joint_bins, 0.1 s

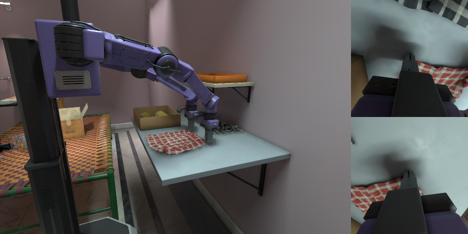R joints 85 -4 25 37 -16 -62 39, 619 -120 814, 0 0 -100, 1 -100 0, 3. L joints 79 -2 49 32 -40 -70 50, 618 83 816, 0 0 -100, 1 -100 0, 2. Torso joints 840. Base. Camera 129 -902 1191, 35 90 -26, 93 -37 -1

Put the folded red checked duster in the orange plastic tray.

126 128 128 125 129 127 127 49 128 128 128 127 128 128 128 1 128 128 128 128
